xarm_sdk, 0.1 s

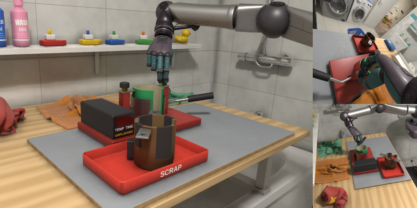R 627 221 156, 1 1 -100, -72 70 0, 27, tips 15 26 124, 24 67 126, 6 68 125, -10 40 66, -21 39 59. Camera -112 792 324, 78 -57 -26, -59 -81 4
arm.set_servo_cartesian([626.7, 221.1, 156.2, -180.0, 0.6, -134.2])
arm.set_gripper_position(236)
arm.move_thumb(14.9, 25.9, 124.2)
arm.move_index(24.0, 67.2, 125.6)
arm.move_middle(6.1, 67.8, 125.0)
arm.move_ring(-9.9, 40.2, 66.1)
arm.move_little(-21.2, 39.4, 59.2)

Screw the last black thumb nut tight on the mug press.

arm.set_servo_cartesian([626.2, 219.8, 156.2, -179.9, 0.0, -138.2])
arm.set_gripper_position(217)
arm.move_thumb(14.9, 24.9, 124.2)
arm.move_index(24.0, 67.5, 124.7)
arm.move_middle(6.1, 63.8, 125.0)
arm.move_ring(-9.9, 40.2, 66.3)
arm.move_little(-20.9, 39.4, 59.2)
